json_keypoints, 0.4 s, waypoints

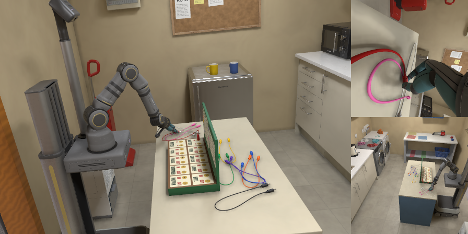R 433 288 17, 70 16 -70, -22 97 0, 0, tips 13 32 104, 13 51 106, 5 37 54. Base. Camera 450 -1336 756, -1 93 -37, 100 -3 -9
{"arm": {"points": [349.2, 268.0, 100.7, 435.0, 278.0, 16.8, 430.5, 297.4, 16.9], "thumb": [12.6, 32.0, 103.8], "index": [12.8, 51.1, 105.7], "middle": [5.3, 36.9, 54.0]}, "base": [0.0, 0.0, 0.000]}

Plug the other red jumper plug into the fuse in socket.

{"arm": {"points": [355.1, 257.2, 206.6, 438.3, 261.7, 119.7, 440.1, 280.9, 124.7], "thumb": [13.8, 37.7, 101.9], "index": [14.9, 41.8, 102.8], "middle": [5.3, 37.9, 53.0]}, "base": [-0.1, 0.0, 0.000]}
